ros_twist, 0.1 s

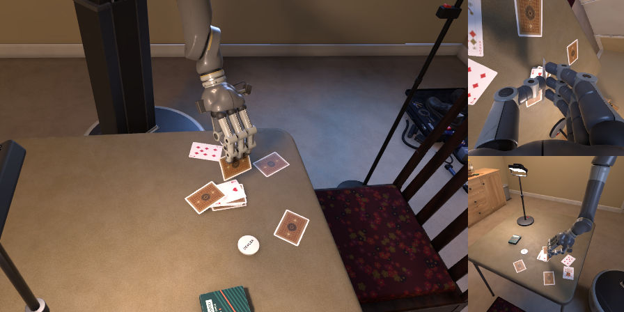R 619 -250 807, 58 -19 -79, 75 -23 61, 0, tips 0 -13 175, 30 7 178, 0 8 178, -30 8 178. Camera 965 -849 1479, -36 61 -71, 81 58 9

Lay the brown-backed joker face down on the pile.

twist: {linear: {x: 0.248, y: -0.044, z: -0.006}, angular: {x: -0.02, y: -0.06, z: 0.27}}
gripper: {position: 0.000}
thumb: {thumb_x: 0.000, thumb_y: 0.000, thumb_z: 0.000}
index: {index_x: 0.000, index_y: 0.000, index_z: 0.000}
middle: {middle_x: 0.000, middle_y: 0.000, middle_z: 0.000}
ring: {ring_x: 0.000, ring_y: 0.000, ring_z: 0.000}
